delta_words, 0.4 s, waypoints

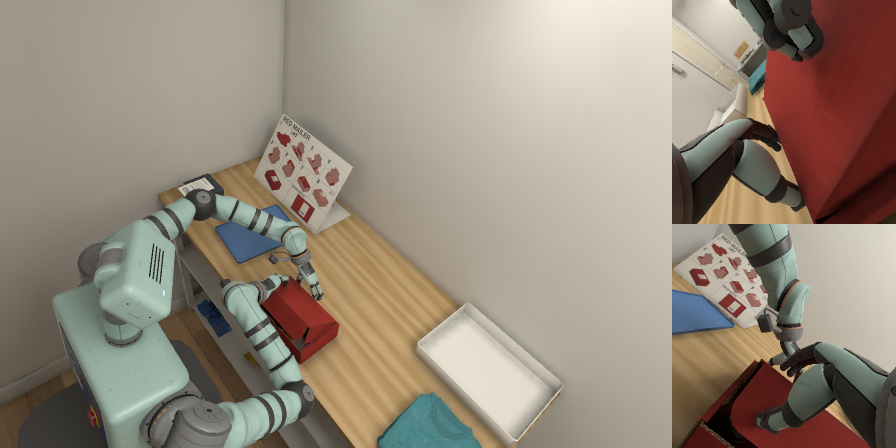R -69 1070 776, 10 94 33, 71 -30 64, 60, tips 12 3 104, 18 74 105, 3 76 105. L 35 1156 841, 1 100 0, -72 0 69, 67, tips 15 1 104, 18 -79 106, 3 -78 106. Base. Camera 2012, 8 70 71, 99 -11 0

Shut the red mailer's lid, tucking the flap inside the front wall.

R right 8 down 19 away 6 tipnear 2 tipleft 2 close 15t501506500i500500500m500499500 L right 0 tipaway 0 close 1t501499500i500500499m500500500 B500500500
